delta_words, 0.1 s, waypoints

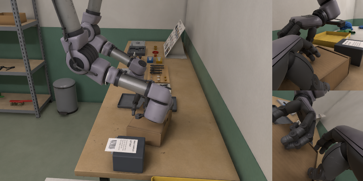R 121 553 884, 26 86 44, 10 -48 87, 44, tips 15 19 124, 23 78 125, 5 78 125, -11 40 66, -27 38 59. L 19 570 909, -22 74 -63, -70 33 64, 65, tips 15 -7 124, 24 -87 126, 5 -87 125, -11 -40 66, -27 -38 60. Base. Camera 1468, 0 44 90, 100 0 0

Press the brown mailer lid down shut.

R up 11 tipaway 0 close 5t500503501i500495500m500495500r500500500l500500500 L left 1 tipaway 0 close 1t500500500i500500500m500500500r500500500l500500501 B500499500
